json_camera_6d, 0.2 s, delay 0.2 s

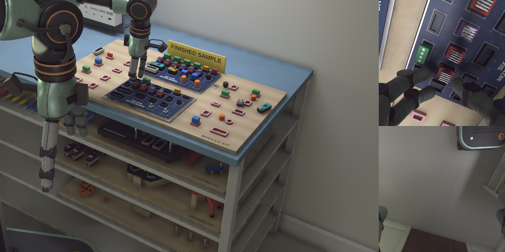R -206 45 842, -7 83 55, 13 -54 83, 126, tips 0 -75 146, 12 74 147, -12 74 147. L -163 -149 1548, -15 77 62, -16 61 -78, 21, tips 0 20 146, 12 -22 147, -12 -15 145. Base. Camera 1584, 6 -83 -55
{"right": {"position": [-0.206, 0.045, 0.842], "rotation": [-0.990, -0.126, 0.069, 0.127, -0.545, 0.829], "gripper": 0.126, "thumb": [0.000, -0.075, 0.146], "index": [0.012, 0.074, 0.147], "middle": [-0.012, 0.074, 0.147]}, "left": {"position": [-0.163, -0.149, 1.548], "rotation": [0.976, 0.215, -0.029, -0.157, 0.605, -0.780], "gripper": 0.021, "thumb": [0.000, 0.020, 0.146], "index": [0.012, -0.022, 0.147], "middle": [-0.012, -0.015, 0.145]}, "base": [0.000, 0.000, 0.000]}

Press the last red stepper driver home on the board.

{"right": {"position": [-0.207, 0.044, 0.842], "rotation": [-0.990, -0.125, 0.070, 0.127, -0.544, 0.830], "gripper": 0.126, "thumb": [0.000, -0.075, 0.146], "index": [0.012, 0.074, 0.147], "middle": [-0.012, 0.074, 0.147]}, "left": {"position": [-0.157, -0.161, 1.563], "rotation": [0.988, 0.132, -0.085, -0.151, 0.639, -0.754], "gripper": 0.024, "thumb": [0.000, 0.021, 0.145], "index": [0.012, -0.020, 0.147], "middle": [-0.012, -0.020, 0.146]}, "base": [0.000, 0.000, 0.000]}
